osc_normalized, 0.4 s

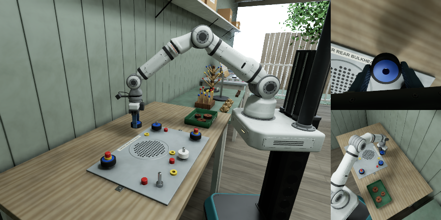R 705 38 65, 0 -1 -100, 0 -100 1, 57. Base. Camera 525 928 448, 3 -95 -32, -100 -3 2

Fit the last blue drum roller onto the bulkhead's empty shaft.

[-0.210, 0.534, 0.040, 0.000, 0.000, 0.000, 0.20, 0.000, 0.000, 0.000]
